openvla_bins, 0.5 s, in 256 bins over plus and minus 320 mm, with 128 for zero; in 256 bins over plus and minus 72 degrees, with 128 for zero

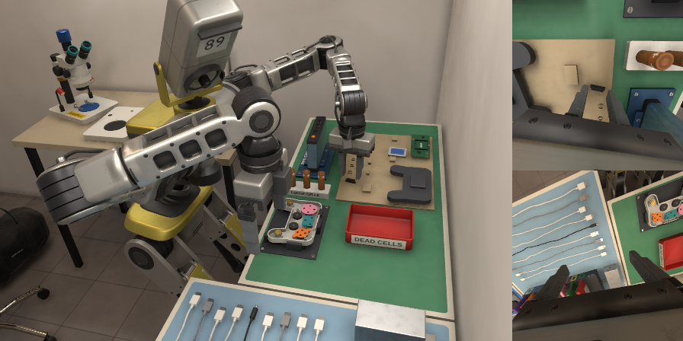R 18 90 760, 9 83 54, 39 -53 75, 110. L 259 5 1233, 9 83 55, -86 -21 47, 34. Base. Camera 738, -9 -83 -54

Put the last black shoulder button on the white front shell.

128 128 128 128 128 128 255 128 133 131 128 129 129 78 128 128 128
